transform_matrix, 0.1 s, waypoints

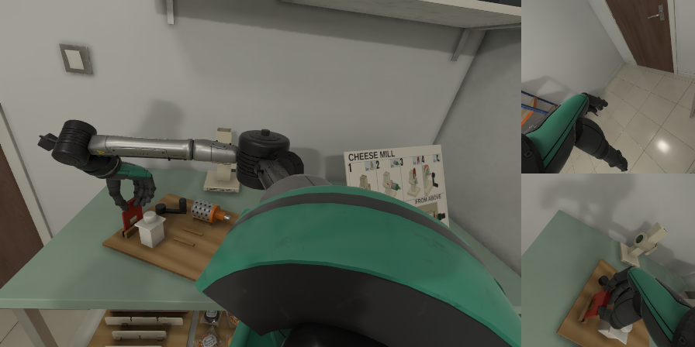R 504 -471 104, 1 0 -100, -1 -100 0, 19, tips 15 28 124, 21 70 125, 4 52 125, -12 56 122, -28 58 109. L 434 205 495, 0 0 -100, -100 0 0, 96, tips 15 12 123, 21 -106 124, 4 -106 125, -13 -107 122, -28 -104 102. Base. Head -73 26. Camera 79 -88 476, 22 -86 -46, -95 -30 11
right matrix: 1.000 -0.005 0.007 0.504 -0.005 -1.000 -0.001 -0.471 0.007 0.001 -1.000 0.104; gripper: 0.019; thumb: 0.015 0.028 0.124; index: 0.021 0.070 0.125; middle: 0.004 0.052 0.125; ring: -0.012 0.056 0.122; little: -0.028 0.058 0.109
left matrix: 0.000 -1.000 -0.002 0.434 -1.000 0.000 -0.001 0.205 0.001 0.002 -1.000 0.495; gripper: 0.096; thumb: 0.015 0.012 0.123; index: 0.021 -0.106 0.124; middle: 0.004 -0.106 0.125; ring: -0.013 -0.107 0.122; little: -0.028 -0.104 0.102
base: 0.000 0.000 0.000
head: -1.266 0.448

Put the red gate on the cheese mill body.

right matrix: 1.000 0.001 0.013 0.504 0.001 -1.000 0.000 -0.471 0.013 0.000 -1.000 0.123; gripper: 0.002; thumb: 0.016 0.041 0.120; index: 0.021 0.061 0.123; middle: 0.004 0.051 0.123; ring: -0.013 0.056 0.122; little: -0.028 0.059 0.109
left matrix: 0.000 -1.000 0.000 0.434 -1.000 0.000 0.000 0.206 0.000 0.000 -1.000 0.495
base: 0.000 0.000 -0.001
head: -1.262 0.447
